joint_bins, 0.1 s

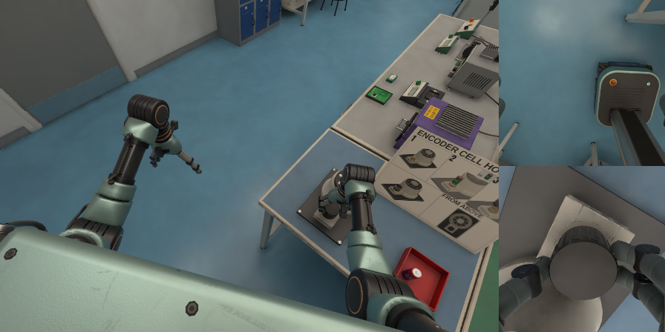R joints 18 -4 68 -4 -87 -91, 512 -206 884, -1 0 -100, -5 100 0, 46, tips 0 -32 145, 12 31 146, -12 32 146. L joints 12 24 105 26 -115 97, 459 345 1060, 0 0 -100, 0 -100 0, 126, tips 0 75 145, 12 -74 147, -12 -74 147. Torso joints 915. Base. Camera 123 18 1664, 54 13 -83, 24 -97 0

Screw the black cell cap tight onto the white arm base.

128 127 127 126 128 172 64 128 128 128 128 127 128 128 127 128 128 128 128 128 128 128 255 128 128 128 128 128 128 128 128 128 128 128 128 128
